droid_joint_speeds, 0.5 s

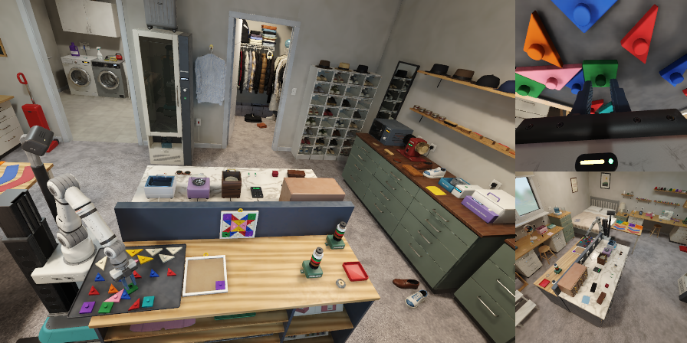R joints 35 11 132 -16 17 27, 417 -272 39, 25 -28 -93, 74 67 0, 26. Torso joints 359. Base. Camera 801 -1061 1255, 20 83 -53, 98 -16 13

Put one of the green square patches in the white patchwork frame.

[0.00, 0.00, 0.01, -0.01, -0.01, 0.01, 1.00, 0.000, 0.000, 0.000, 0.000]
